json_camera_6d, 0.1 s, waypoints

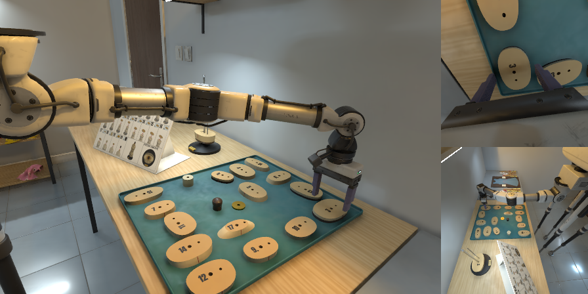R 307 143 707, -2 93 38, -61 -31 73, 82. Base. Camera 447, 2 -93 -37
{"arm": {"position": [0.307, 0.143, 0.707], "rotation": [-0.792, 0.219, -0.569, -0.610, -0.309, 0.730], "gripper": 0.082}, "base": [0.000, 0.000, 0.000]}

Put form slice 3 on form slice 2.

{"arm": {"position": [0.292, 0.168, 0.707], "rotation": [-0.792, 0.218, -0.570, -0.610, -0.309, 0.730], "gripper": 0.082}, "base": [0.000, 0.000, -0.001]}
